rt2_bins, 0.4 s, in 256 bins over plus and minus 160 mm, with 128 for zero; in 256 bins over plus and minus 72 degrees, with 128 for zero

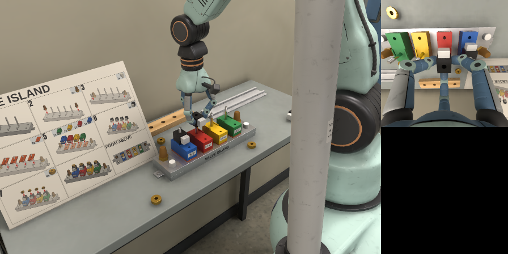R 363 62 124, -4 -1 -100, 52 86 -3, 26, tips 0 -23 146, 19 10 146, -16 8 145. Base. Camera -241 555 586, 66 -52 -54, -63 -77 -3

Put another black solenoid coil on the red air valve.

0 128 128 124 128 128 128 235 128 128 129 128 128 128 128 129 129 128 128 128
